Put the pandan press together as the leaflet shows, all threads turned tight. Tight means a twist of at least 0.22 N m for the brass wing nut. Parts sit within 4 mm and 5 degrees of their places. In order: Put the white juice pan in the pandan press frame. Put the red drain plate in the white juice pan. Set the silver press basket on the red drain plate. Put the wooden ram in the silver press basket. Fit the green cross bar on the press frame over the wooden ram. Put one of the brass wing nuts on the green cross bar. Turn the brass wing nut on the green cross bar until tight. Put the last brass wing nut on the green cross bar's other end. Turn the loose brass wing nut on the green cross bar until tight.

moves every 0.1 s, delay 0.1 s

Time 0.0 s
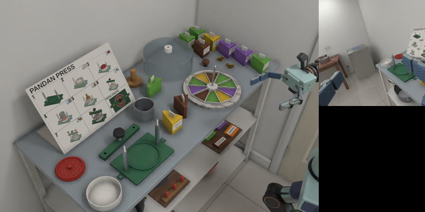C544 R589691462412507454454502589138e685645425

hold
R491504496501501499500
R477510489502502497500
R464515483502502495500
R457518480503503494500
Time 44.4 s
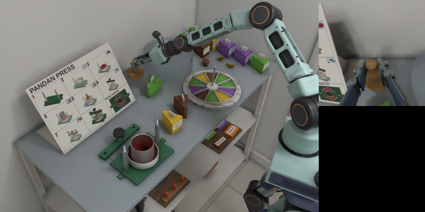C544 R472731567424556534541500591027e591647512

R516455476
R515457475500497500500
R514461470
R513464465500498500500
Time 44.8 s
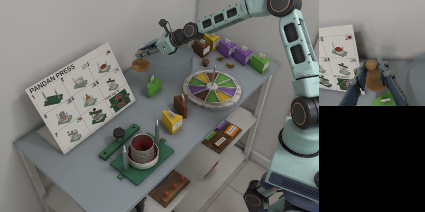C544 R480712556423556531538500593027e601630503

R511469459500497500500
R508474455499497500500
R506479453499497500500
R504484450
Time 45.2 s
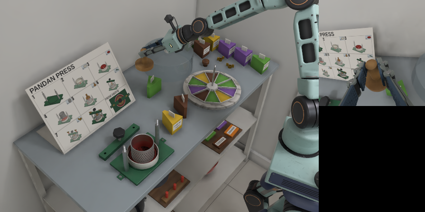C544 R485698535422556528534500594027e610614487

R502488448500498500500
R500492448500497500500
R499496449500497500500
R499498448500497500500
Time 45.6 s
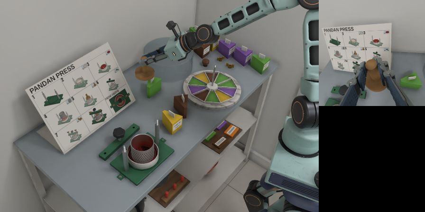C544 R485694515421556526531500595027e611608477

R498500447
R498501448500498499500
R498503449499497500500
R499505449499497500500e495494472
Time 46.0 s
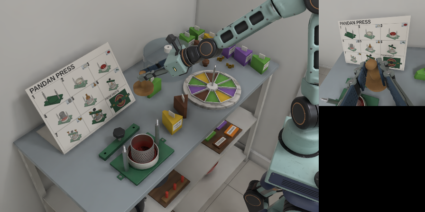C544 R484694492421556524528499596027e609603463

R499507450500498500500e492495473
R498511449500498499500e491498481
R500519453500497499500e487501495
R500527458500497500500e480506508
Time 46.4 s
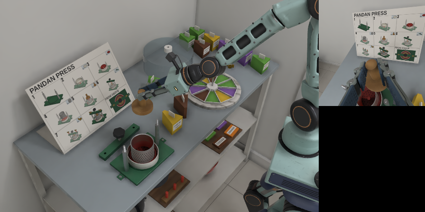C544 R484700467420556520524500597027e604601453

R501535468500497500500
R502541479499497500500
R502539487
R501533492499498500500
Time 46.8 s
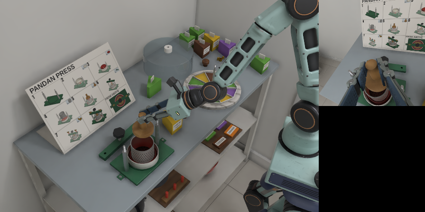C544 R485717456419556518521500598027e591608464

R501519496
hold
hold
hold
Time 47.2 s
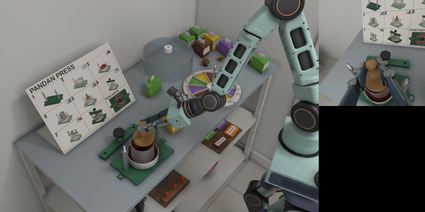C544 R485722455419556516520500598027e587611468

hold
hold
R496504497501501500500
R494509495
R495508496
